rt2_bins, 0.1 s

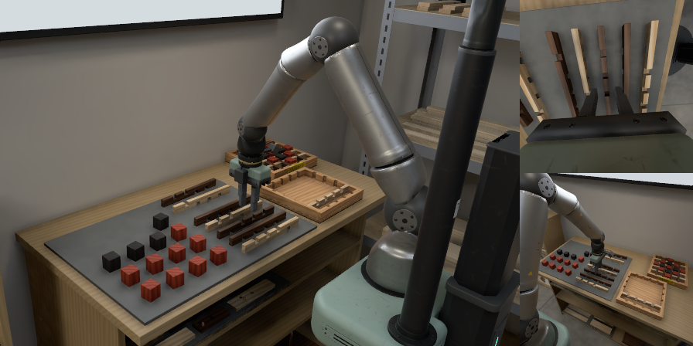R 507 -12 877, 0 0 -100, -100 -1 0, 32. Camera -338 930 1530, 60 -69 -40, -74 -67 6

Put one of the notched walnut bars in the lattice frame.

0 128 128 128 128 128 128 181
